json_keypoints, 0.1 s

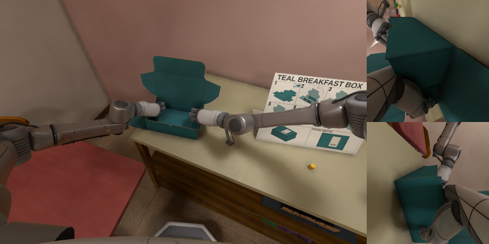R 639 -40 45, 71 14 -69, -1 98 19, 27, tips 16 33 132, 24 77 135, 6 75 134, -12 73 131. L 705 184 28, 83 0 -56, 5 100 8, 0, tips 18 -45 132, 22 -58 135, 5 -58 133, -12 -57 130. Base. Head 4 52. Camera 125 4 662, 61 4 -79, 7 -100 0
{"right": {"points": [554.0, -57.4, 128.3, 639.3, -63.1, 40.9, 638.7, -16.9, 50.0], "thumb": [15.8, 32.7, 132.4], "index": [24.4, 76.7, 135.0], "middle": [5.9, 75.4, 134.3], "ring": [-11.6, 73.3, 130.9]}, "left": {"points": [605.7, 183.9, 94.9, 706.0, 193.8, 29.0, 704.9, 173.9, 27.4], "thumb": [17.8, -44.7, 132.1], "index": [22.3, -58.1, 134.9], "middle": [5.5, -57.6, 133.5], "ring": [-11.6, -56.8, 129.6]}, "base": [0.0, 0.0, 0.000], "head": [0.070, 0.909]}

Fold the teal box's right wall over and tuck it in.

{"right": {"points": [555.6, -59.9, 124.0, 641.2, -57.2, 38.8, 640.8, -29.0, 44.0], "thumb": [15.8, 39.6, 131.0], "index": [24.0, 67.2, 133.5], "middle": [5.9, 71.4, 133.8], "ring": [-11.6, 70.5, 130.9]}, "left": {"points": [603.5, 184.5, 79.0, 706.2, 193.2, 16.7, 705.0, 173.3, 15.2], "thumb": [20.3, -73.1, 118.0], "index": [21.2, -39.0, 125.9], "middle": [5.5, -51.6, 130.6], "ring": [-11.5, -55.8, 129.2]}}
